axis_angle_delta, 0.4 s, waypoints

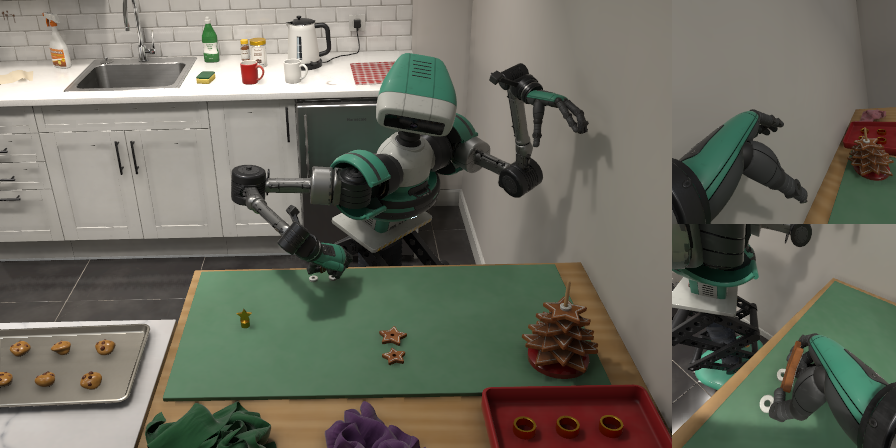R 169 -422 38, -37 21 -91, 51 86 -1, 28, tips 16 18 107, 16 77 109, 6 45 64, -10 43 57, -21 41 52. L 546 4 391, 51 -38 -77, -84 -6 -53, 96, tips 15 12 123, 21 -106 124, 4 -106 125, -12 -107 122, -28 -104 102. Base. Camera 1372 -1542 1093, -63 60 -49, 70 71 -3

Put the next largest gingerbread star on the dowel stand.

right position: 0.2 0.2 -0.5; rotation: 0.82 -0.58 0.03 0.4; gripper: 1.3; thumb: -0.1 0.5 -0.1; index: 0.1 -0.6 -0.1; middle: 0.0 0.0 -0.1; ring: 0.0 -0.1 -0.1; little: 0.0 0.0 0.0
left position: 0.1 0.0 0.0; rotation: -0.90 0.33 0.28 0.3; thumb: 0.0 0.0 0.0
base: 0.0 0.0 0.0
